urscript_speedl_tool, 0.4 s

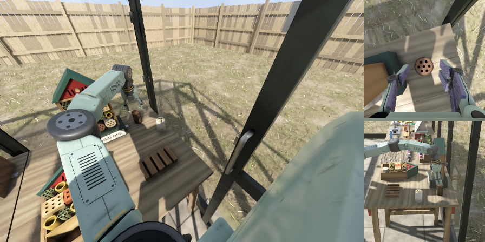R -304 437 648, -9 97 24, 94 0 34, 69. Base. Camera 563, 0 65 76, 100 0 0

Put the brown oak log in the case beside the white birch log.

speedl(in_tool([0.002, -0.002, 0.001, 0.00, 0.00, 0.00]), a=5)
rq_move(108)
set_base([0.000, 0.000, 0.000])
